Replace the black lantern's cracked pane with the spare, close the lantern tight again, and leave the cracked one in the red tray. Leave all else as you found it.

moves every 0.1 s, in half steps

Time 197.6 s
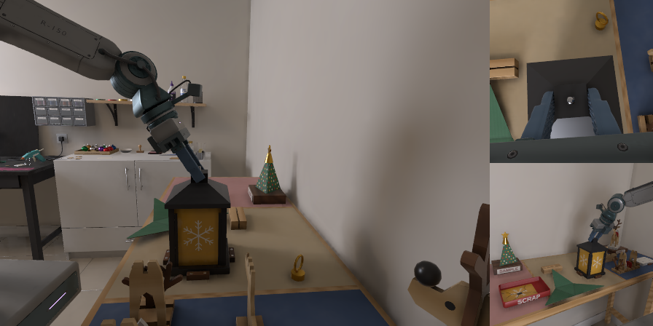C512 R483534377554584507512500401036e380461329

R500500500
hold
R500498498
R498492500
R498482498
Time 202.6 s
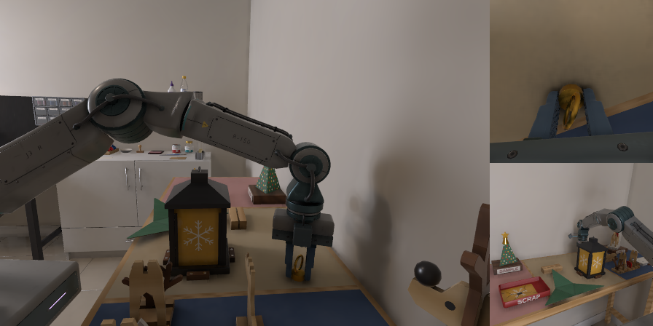C512 R535580362500600500598500480026e449503368

R500494500
R500484500
R496464501500496500500
R492446501500490500500e486480500
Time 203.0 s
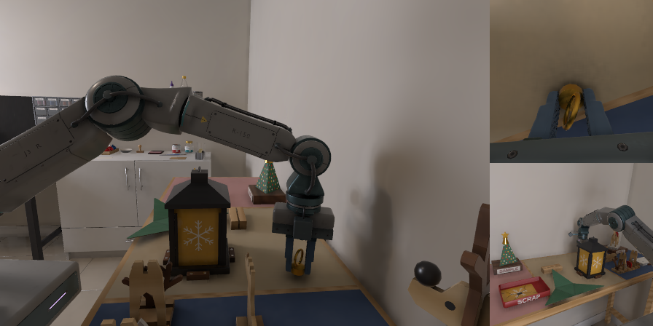C512 R534575362500600500598500482026e448501367

R485424506500478500500e476470499
R475410509500466500500e467458494
R463400511502454500500e456448489
R453400512502444502500
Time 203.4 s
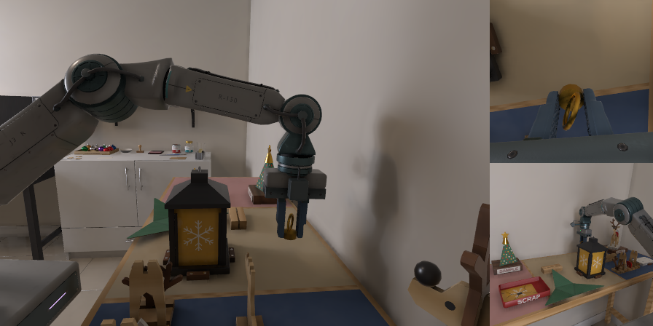C512 R528556364500600500600500510026e441493366

R446404517500438502500
R440408518500436500500
R434410518500436500500
R428414519500436502500
